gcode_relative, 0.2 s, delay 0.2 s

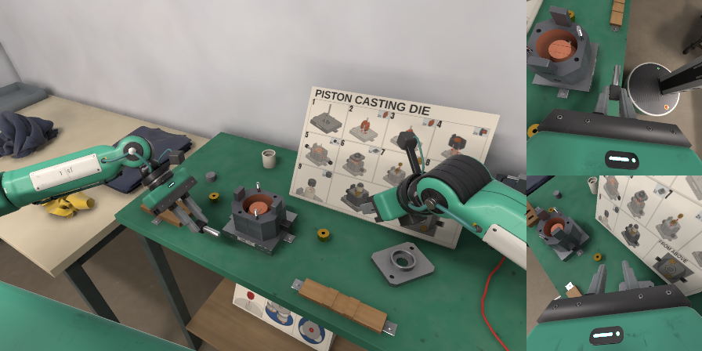R 609 -211 151, 50 46 -73, 68 -73 0, 30. L 517 157 90, -15 -64 -75, -98 21 1, 19. Base. Camera 89 -202 622, 73 32 -61, 34 -94 -9

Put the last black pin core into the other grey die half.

T2 G91 G1 X43.8 Y17.4 Z-5.5 A0.0 B0.0 C0.0 S0.0
